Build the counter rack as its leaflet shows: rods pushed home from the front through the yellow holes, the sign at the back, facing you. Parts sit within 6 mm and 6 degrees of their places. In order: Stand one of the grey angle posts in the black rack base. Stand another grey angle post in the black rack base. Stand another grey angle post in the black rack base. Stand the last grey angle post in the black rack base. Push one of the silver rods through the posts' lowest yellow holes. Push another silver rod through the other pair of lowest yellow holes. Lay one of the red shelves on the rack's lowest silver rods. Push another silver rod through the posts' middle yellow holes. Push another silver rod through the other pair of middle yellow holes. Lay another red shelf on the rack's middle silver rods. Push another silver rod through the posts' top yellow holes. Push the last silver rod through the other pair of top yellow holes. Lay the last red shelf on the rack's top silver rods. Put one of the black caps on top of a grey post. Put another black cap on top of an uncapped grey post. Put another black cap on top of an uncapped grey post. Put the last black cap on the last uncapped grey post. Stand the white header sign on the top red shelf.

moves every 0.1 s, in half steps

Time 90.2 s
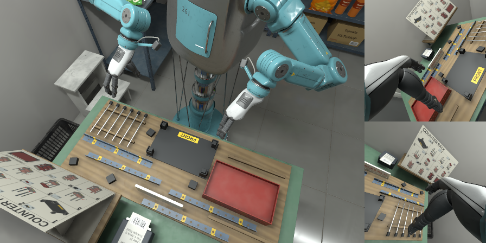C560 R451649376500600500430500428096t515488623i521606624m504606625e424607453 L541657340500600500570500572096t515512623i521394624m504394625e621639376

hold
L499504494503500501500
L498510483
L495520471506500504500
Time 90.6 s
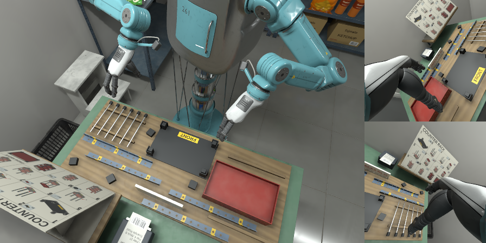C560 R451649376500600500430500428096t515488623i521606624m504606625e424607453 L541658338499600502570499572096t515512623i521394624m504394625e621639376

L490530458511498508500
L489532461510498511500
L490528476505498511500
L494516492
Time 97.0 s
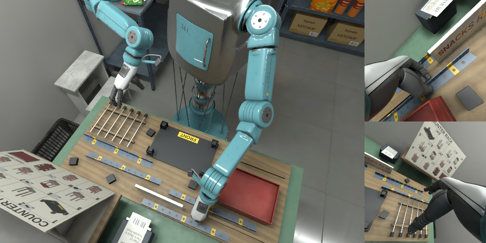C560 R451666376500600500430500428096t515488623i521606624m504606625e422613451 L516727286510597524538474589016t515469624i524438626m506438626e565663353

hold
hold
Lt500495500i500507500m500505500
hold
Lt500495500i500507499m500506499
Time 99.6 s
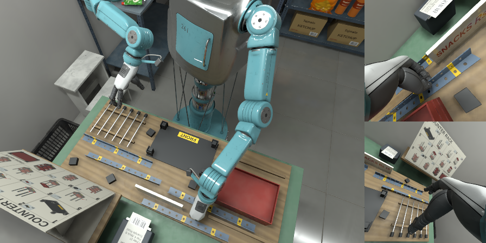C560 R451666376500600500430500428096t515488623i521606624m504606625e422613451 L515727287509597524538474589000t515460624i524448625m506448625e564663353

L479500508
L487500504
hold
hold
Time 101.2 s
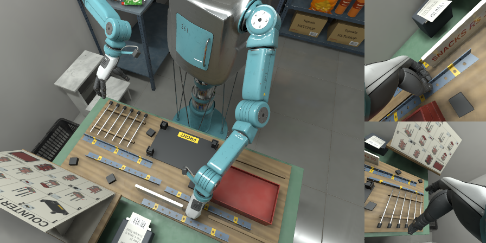C560 R432669391508600500425506434096t515488623i521606624m504606625e411615472 L511726288510597524537474589007t515465624i524443625m507443625e562663353

R460510536 L496460488500500500500t500505500
R475506521499504498500 L494446483t500501501
R489504510 L489440474493500504500t500499501
L481444462486500507500
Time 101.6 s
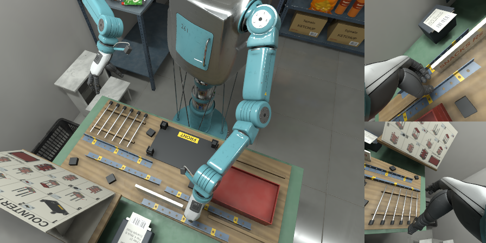C560 R426671396510599499423507436096t515488623i521606624m504606625e409616479 L510716284509597522537476590017t515470624i524438625m507438625e562659351

R500500500 L476464452479500511500i500499500
L470488450472500512500
L473516460474500511500
L481530471479498508500
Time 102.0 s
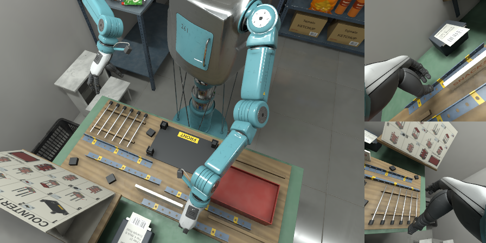C560 R426671396510599499423507436096t515488623i521606624m504606625e409616479 L504712274501600505538495592016t515469625i524438625m507438625e558658350

L490534485
L497528495
L500516500
hold
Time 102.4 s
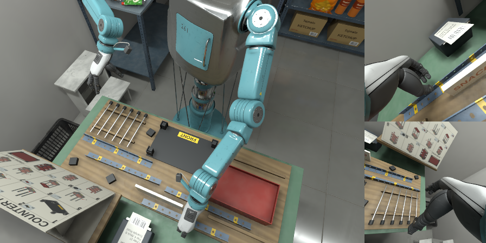C560 R426671396510600499423507436096t515488623i521606624m504606625e409616479 L503718272500600501538500593017t515469625i524438625m507438625e556659351

hold
L500500500
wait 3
L500508500
L500518500
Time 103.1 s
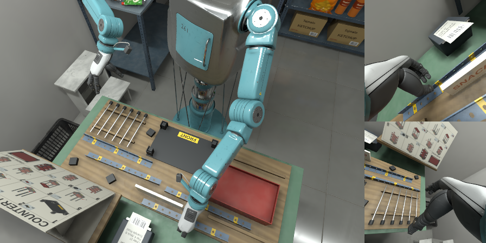C560 R426671396510600499423507436096t515488623i521606624m504606625e409616479 L503719272500600501537499593017t515469625i524438625m507438625e556659351

L500530500497500499500
L500536500
L498534501
L498522501
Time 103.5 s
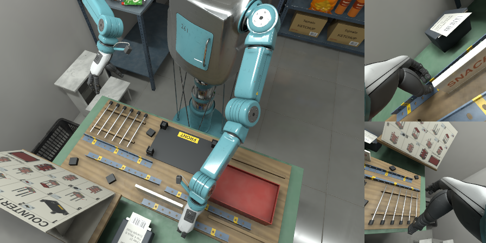C560 R426671396510600499423507436096t515488623i521606624m504606625e409616479 L503726272500600500537500593017t515469625i524438625m507438625e552659352

L500512500
hold
L500500500
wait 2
Lt500494500i500504501m500505500
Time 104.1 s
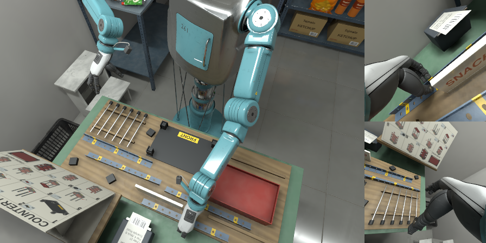C560 R426671396510599499423507436096t515488623i521606624m504606625e409616479 L503727272500600499537501593017t515469625i524438625m507438625e551659352

hold
Lt500494500i500505500m500506500
Lt500494500i500507500m500506500
Lt500495500i500507500m500506500
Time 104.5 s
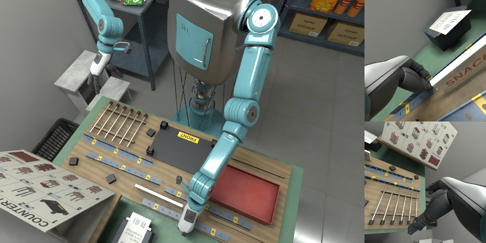C560 R426671396510599499423507436096t515488623i521606624m504606625e409616479 L503727272500600499537500593002t515461625i524444626m507445626e551659352

Lt500495500i500507500m500505500
Lt501491497i499505498m499505498
Lt502483493i497508496m499508495
Lt503476489i497510495m499511493
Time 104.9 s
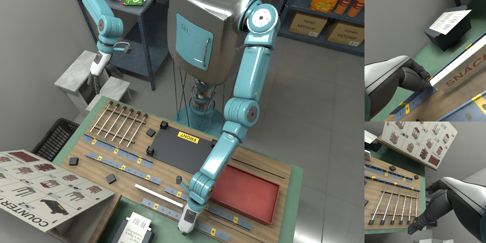C560 R426671396510599499423507436096t515488623i521606624m504606625e409616479 L503727272500600499537500593000t515459624i524447626m507447626e551659352

Li497510495
Lt503477490i497511495m498512494
hold
hold
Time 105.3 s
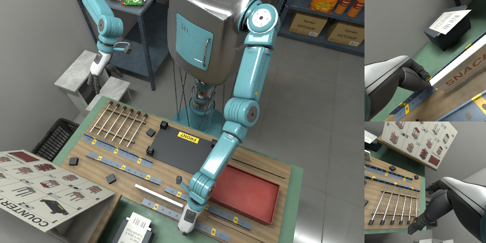C560 R426671396510599499423507436096t515488623i521606624m504606625e409616479 L503727272500600499537500593000t515459624i523447625m505447625e551659352

hold
L499498498
hold
hold
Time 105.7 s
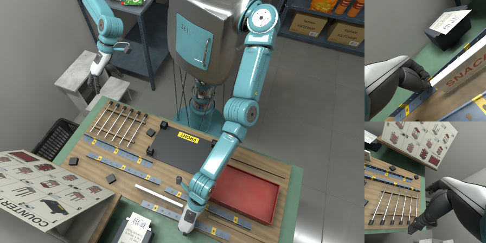C560 R426671396510599499423507436096t515488623i521606624m504606625e409616479 L503727272500600499537500593000t514459624i523447625m504448625e551658352

hold
Lt505477490
hold
hold
Lt505477490
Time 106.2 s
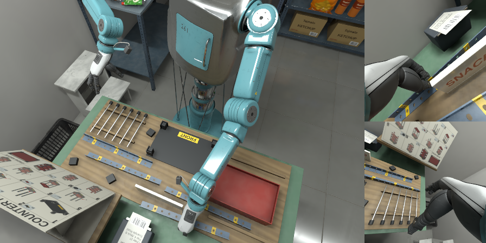C560 R426671396510599499423507436096t515488623i521606624m504606625e409616479 L503727272500600499537500593000t515459624i523447625m504448625e551658352

hold
hold
L500498500
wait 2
L498488496500502500500
L496478493
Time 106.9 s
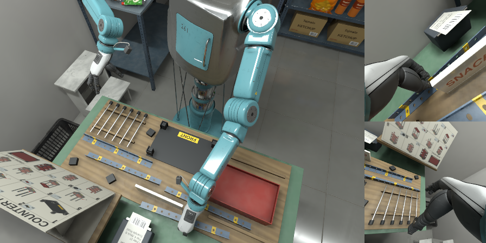C560 R426671396510599499423507436096t515488623i521606624m504606625e409616479 L503726271500600499538500593000t515459624i523447625m504448625e551658352

L494460487498502501500
L493446486497502504500
L496436488497502504500
L501432493496502502500
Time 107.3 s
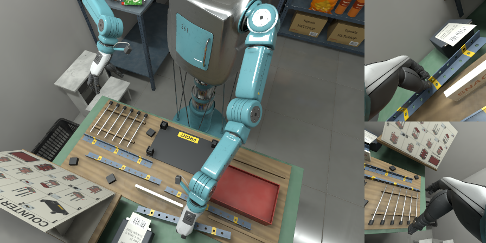C560 R426671396510599499423507436096t515488623i521606624m504606625e409616479 L502716269499600498539503592000t516459624i523447625m504449625e554657350

L501432497496502502500
L501434497496504502500
L499442503488510504500
L500452509479514504500
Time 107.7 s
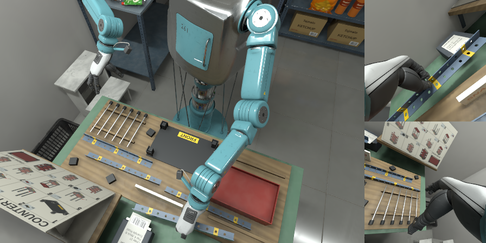C560 R426671396510599499423507436096t515488623i521606624m504606625e409616479 L502702268497600493543508590000t516459624i523447625m504449625e560657349

L502462517473518505500
L501466524470520504500
L502470530468520503500
L501472533467518501500
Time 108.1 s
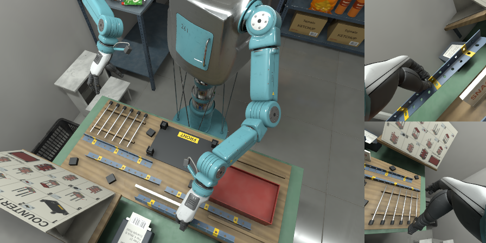C560 R426671396510599499423507436096t515488623i521606624m504606625e409616479 L502695272493596472554527580000t516459624i523447625m504449625e572663353

L503474537466516499500
L503476541465514497500
L505478542465512493500
L505480542465508488500e535518525
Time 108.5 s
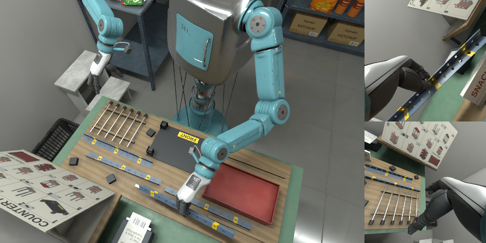C560 R426671396510599499423507436096t515488623i521606624m504606625e409616479 L502690279491586449563544564000t516459624i523447625m504449625e582668359

L505482540466504486500
L506486539465500484500
L506486539466496481500
L508484538469492478500
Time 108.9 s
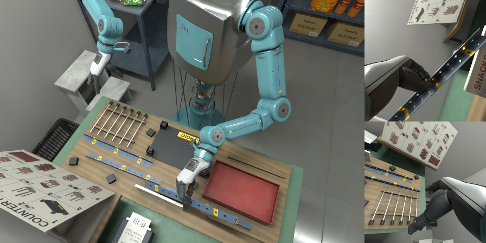C560 R426671396510599499423507436096t515488623i521606624m504606625e409616479 L504686287501571429569551552000t516459624i523447625m504449625e586673365

L507482537470488477500
L507482537473486478500
L507480537475482477500
L509476536477480476500
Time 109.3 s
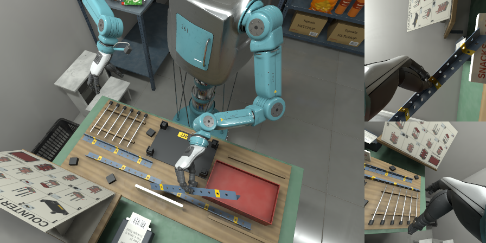C560 R426671396510599499423507436096t515488623i521606624m504606625e409616479 L506682293516556419572549548000t516459624i523447625m504449625e583677370

L508474534479478475500
L508472534482478473500
L509472536486476471500
L511472535488476472500
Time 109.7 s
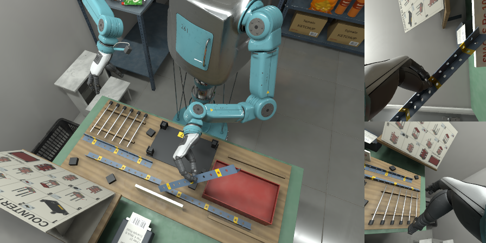C560 R426671396510600499423507436096t515488623i521606624m504606625e409616479 L509676301538539416573542553000t516459624i523447625m504449625e576680373

L511470535491476473500
L512468532493474472500
L512468532496472470500
L511470530499474471500e458496496
